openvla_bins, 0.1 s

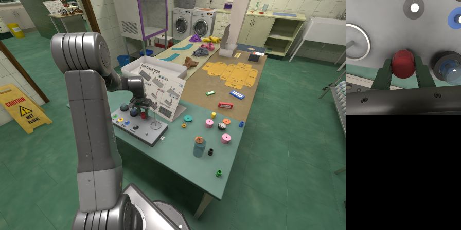R -183 -4 864, 0 70 71, -97 -18 18, 34. Base. Head -52 45. Camera 696, 0 -71 -71

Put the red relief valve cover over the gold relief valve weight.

128 129 129 128 128 128 58 128 128 128 128 128
